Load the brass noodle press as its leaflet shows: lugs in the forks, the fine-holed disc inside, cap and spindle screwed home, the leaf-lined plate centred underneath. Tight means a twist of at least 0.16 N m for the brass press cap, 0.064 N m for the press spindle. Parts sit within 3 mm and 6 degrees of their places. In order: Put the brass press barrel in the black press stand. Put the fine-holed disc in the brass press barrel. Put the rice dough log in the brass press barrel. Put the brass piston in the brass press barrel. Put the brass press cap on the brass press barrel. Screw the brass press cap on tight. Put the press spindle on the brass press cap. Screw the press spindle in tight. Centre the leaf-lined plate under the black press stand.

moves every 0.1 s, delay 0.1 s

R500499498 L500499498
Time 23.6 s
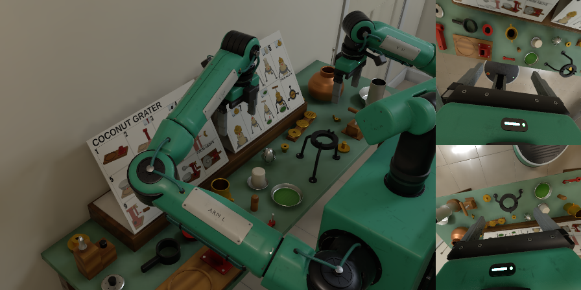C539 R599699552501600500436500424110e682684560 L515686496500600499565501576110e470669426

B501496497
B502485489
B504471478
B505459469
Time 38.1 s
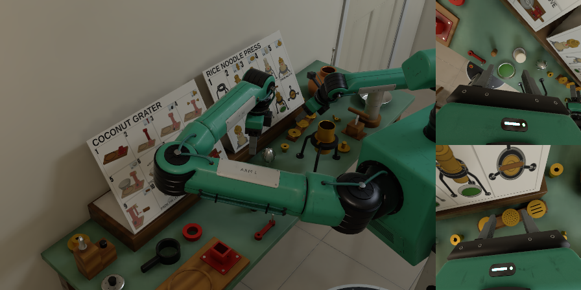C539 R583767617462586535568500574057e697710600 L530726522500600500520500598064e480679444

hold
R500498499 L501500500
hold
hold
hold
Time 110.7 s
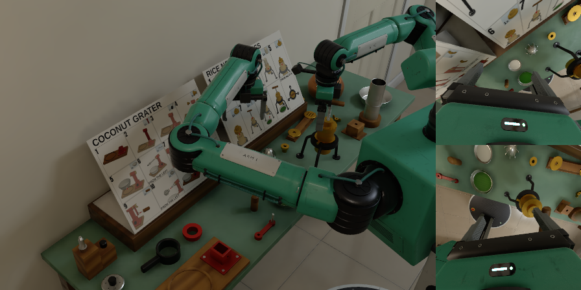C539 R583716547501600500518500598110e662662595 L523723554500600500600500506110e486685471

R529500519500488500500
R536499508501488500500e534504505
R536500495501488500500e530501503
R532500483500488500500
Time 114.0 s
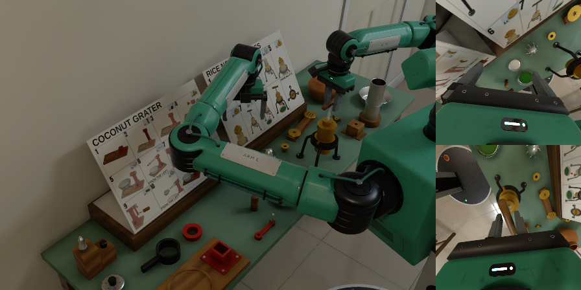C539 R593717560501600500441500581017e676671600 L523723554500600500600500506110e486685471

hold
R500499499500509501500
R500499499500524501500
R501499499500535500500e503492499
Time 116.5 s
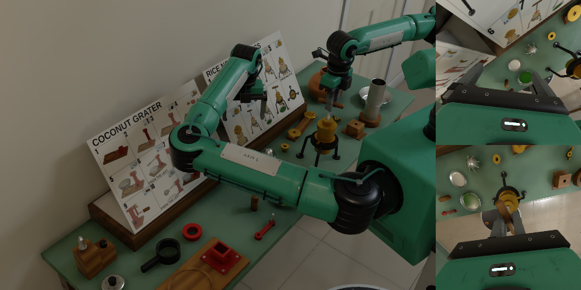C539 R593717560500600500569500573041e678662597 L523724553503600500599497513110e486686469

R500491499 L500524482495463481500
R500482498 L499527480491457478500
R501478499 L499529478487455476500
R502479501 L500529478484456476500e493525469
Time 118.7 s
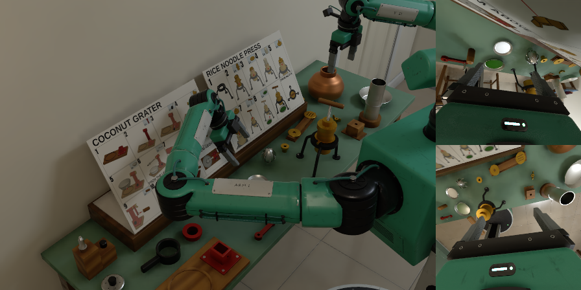C539 R604697592500600500569500572110e695661596 L523744540555584500531480593110e480703448

hold
B497498500
B488492500
B476484501
L504497498 B464476501
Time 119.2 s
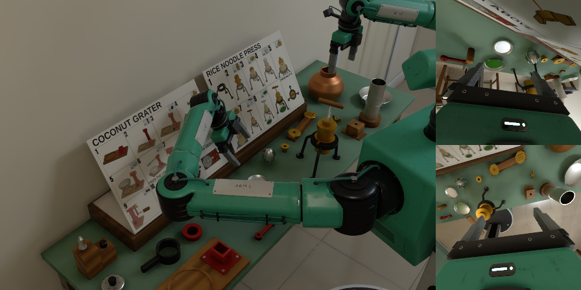C539 R606697591501600500569499572110e700661594 L525745538555583500531480593110e486703445

B456471501
B452468501
B454469501
B458472500
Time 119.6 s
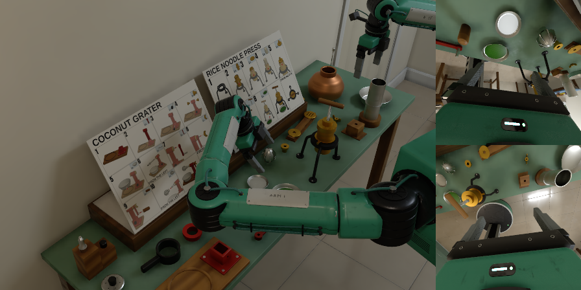C539 R629696581500600500569500573110e722661585 L548744529554584500531480593110e508703436

B467478500
L499500500 B478485500
hold
hold
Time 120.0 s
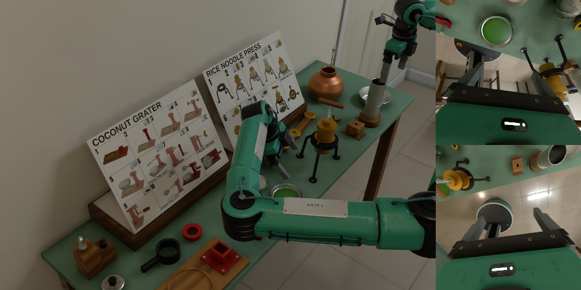C539 R643697576500600500569500573110e733661581 L562744524554584500531480593110e519703432

hold
hold
R504497497
hold
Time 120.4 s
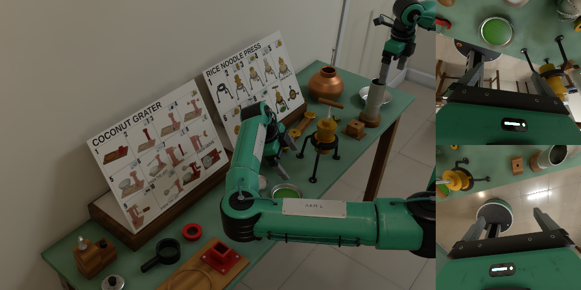C539 R642697577500600500569500573110e733661581 L561745524555584500531480593110e519703432

hold
hold
hold
hold
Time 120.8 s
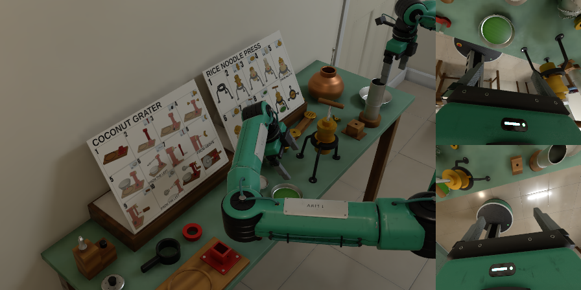C539 R642697577500600500569500573110e733661581 L561744524555584500531480593110e519703432

L501510496497495497500
L501524494493490494500
L501535491489486491500
L501540489487484489500
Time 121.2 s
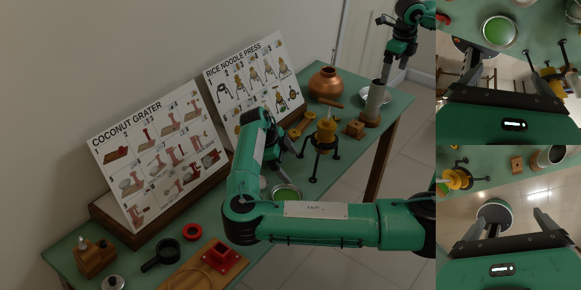C539 R642697576500600500569500573110e733661581 L561751522560580500521485597110e519708430

L500537490488485490500
L501529493491489493500
L501515497
L501504499
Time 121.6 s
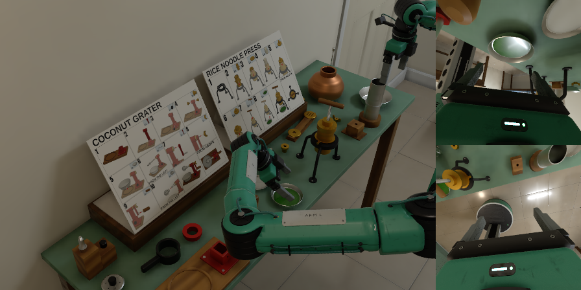C539 R642697576500600500569500573110e733661581 L561766519570572500500500600110e520714427

L501499500500500500500
L501499499
L501500499
L500507500
L499515501e501502506
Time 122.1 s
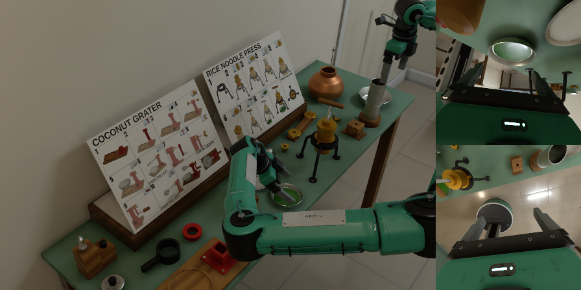C539 R642697576500600500569500573110e733661581 L561767519570572500500500600110e520715427

L499518501e502505506
L500516500
L501509499
hold
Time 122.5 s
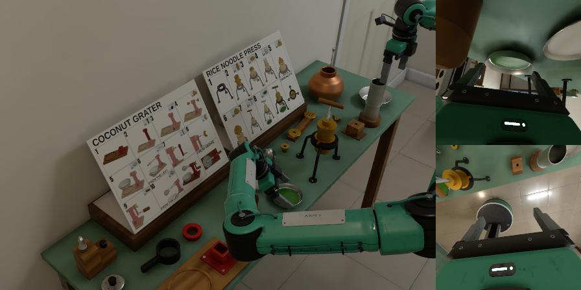C539 R642697576500600500569500573110e733661581 L561774519570572500500500600110e521717428

hold
L501499499500500501482
hold
L501499500500500500500
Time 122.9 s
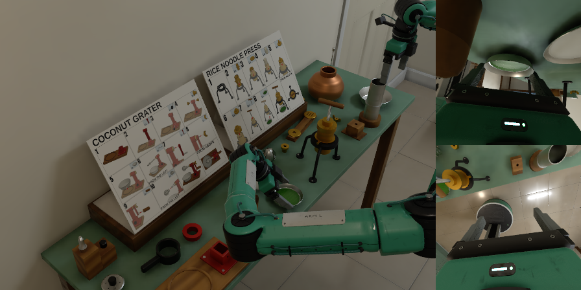C539 R642697576500600500569500573110e733661581 L561774519569572500500500600102e521717428

hold
hold
hold
L501493499
L502488499500498500500
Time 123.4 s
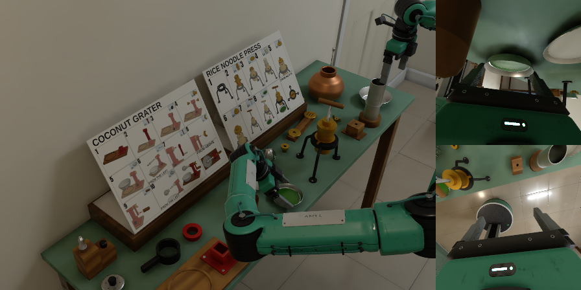C539 R642697576500600500569500573110e733661581 L561773520570572500500500600102e521717428

L509486499500489500500
L518488500500479500500
L527491500501469500500
L532493501501462500500
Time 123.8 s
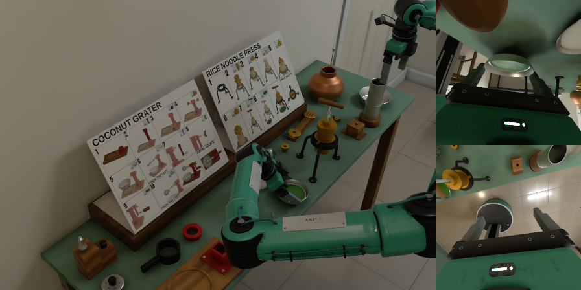C539 R642697576500600500569500573110e733661581 L568769520566573519472500596102e519714418

L531494502501463499500e498490472
L528495503501468499500
L526496503501471499500
L525497503501473499500e501503500
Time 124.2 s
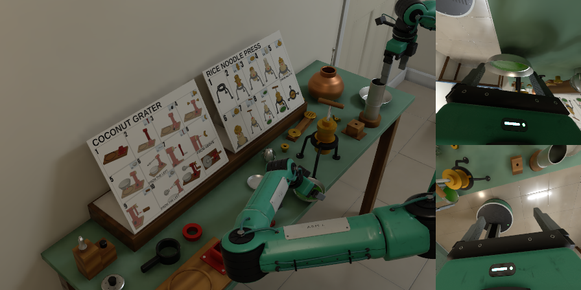C539 R642697576500600500569500573110e733661581 L580768521548572549429500570101e519711410

L524497503500474499500e504519503
L523498505500474499500e507532509
L524498508500471499500e509537520
L524498510500469500500e512540533
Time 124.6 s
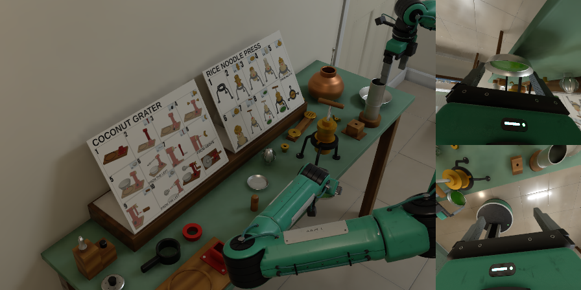C539 R642697576500600500569500573110e733661581 L590767523525572564407501536101e521722414

L525499513500466500500e520547548
L525500517501462500500e530552563
L524500521501459500500e541551576
L522501523500459500500e541525587
